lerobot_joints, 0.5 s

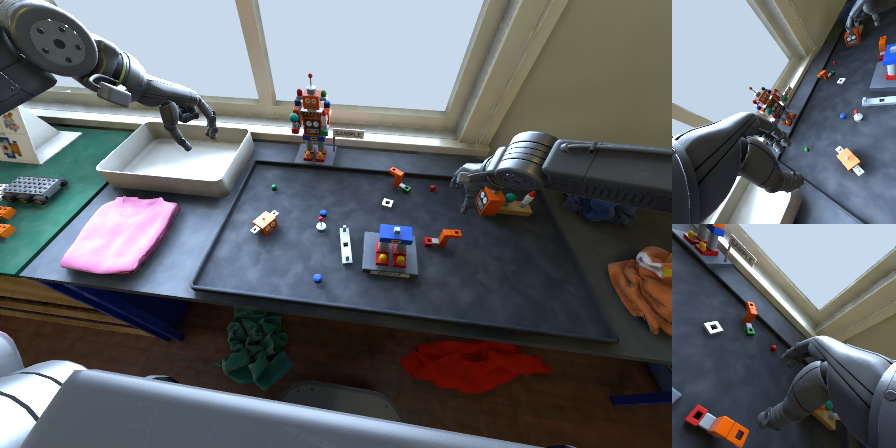R joints 109 50 -122 105 62 -49 66, 573 -219 129, -1 0 -100, 100 5 -1, 70, tips 13 -2 104, 20 80 105, 6 80 105, -8 34 55, -18 33 49. L joints 125 76 -110 107 101 -63 1, 499 320 283, 0 -1 -100, -87 50 -1, 36, tips 13 -15 105, 20 -63 106, 5 -64 105, -8 -34 56, -18 -33 50. Torso joints 609. Base. Camera 127 11 552, 61 9 -79, 14 -99 0
{"right_j1.pos": 108.6, "right_j2.pos": 50.4, "right_j3.pos": -122.1, "right_j4.pos": 105.5, "right_j5.pos": 61.8, "right_j6.pos": -49.1, "right_j7.pos": 65.9, "right_grip.pos": 86, "right_thumb_x.pos": 12.7, "right_thumb_y.pos": -2.1, "right_thumb_z.pos": 104.4, "right_index_x.pos": 20.1, "right_index_y.pos": 80.2, "right_index_z.pos": 105.4, "right_middle_x.pos": 5.6, "right_middle_y.pos": 80.0, "right_middle_z.pos": 105.4, "right_ring_x.pos": -8.2, "right_ring_y.pos": 33.8, "right_ring_z.pos": 55.4, "right_little_x.pos": -18.0, "right_little_y.pos": 33.1, "right_little_z.pos": 49.4, "left_j1.pos": 125.1, "left_j2.pos": 76.0, "left_j3.pos": -110.3, "left_j4.pos": 107.2, "left_j5.pos": 101.4, "left_j6.pos": -63.3, "left_j7.pos": 1.1, "left_grip.pos": 45, "left_thumb_x.pos": 12.9, "left_thumb_y.pos": -14.7, "left_thumb_z.pos": 105.2, "left_index_x.pos": 19.6, "left_index_y.pos": -63.3, "left_index_z.pos": 105.7, "left_middle_x.pos": 5.1, "left_middle_y.pos": -63.7, "left_middle_z.pos": 105.5, "left_ring_x.pos": -8.3, "left_ring_y.pos": -33.8, "left_ring_z.pos": 55.6, "left_little_x.pos": -18.2, "left_little_y.pos": -33.0, "left_little_z.pos": 50.2, "t1.pos": 609.0, "forward.pos": 0.0, "left.pos": 0.0, "turn_left.pos": 0.0}

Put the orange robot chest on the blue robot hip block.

{"right_j1.pos": 98.3, "right_j2.pos": 47.9, "right_j3.pos": -120.3, "right_j4.pos": 70.7, "right_j5.pos": 88.5, "right_j6.pos": -34.3, "right_j7.pos": 24.4, "right_grip.pos": 86, "right_thumb_x.pos": 12.7, "right_thumb_y.pos": -2.1, "right_thumb_z.pos": 104.4, "right_index_x.pos": 20.1, "right_index_y.pos": 80.4, "right_index_z.pos": 105.3, "right_middle_x.pos": 5.6, "right_middle_y.pos": 80.2, "right_middle_z.pos": 105.4, "right_ring_x.pos": -8.3, "right_ring_y.pos": 33.8, "right_ring_z.pos": 54.6, "right_little_x.pos": -18.3, "right_little_y.pos": 33.1, "right_little_z.pos": 49.1, "left_j1.pos": 125.1, "left_j2.pos": 76.1, "left_j3.pos": -110.3, "left_j4.pos": 107.3, "left_j5.pos": 101.4, "left_j6.pos": -63.3, "left_j7.pos": 1.1, "left_grip.pos": 45, "left_thumb_x.pos": 12.8, "left_thumb_y.pos": -14.9, "left_thumb_z.pos": 105.1, "left_index_x.pos": 19.6, "left_index_y.pos": -63.4, "left_index_z.pos": 105.7, "left_middle_x.pos": 5.1, "left_middle_y.pos": -63.7, "left_middle_z.pos": 105.4, "left_ring_x.pos": -8.3, "left_ring_y.pos": -33.7, "left_ring_z.pos": 55.8, "left_little_x.pos": -17.8, "left_little_y.pos": -32.2, "left_little_z.pos": 49.9, "t1.pos": 609.6, "forward.pos": 0.1, "left.pos": 0.0, "turn_left.pos": 0.0}
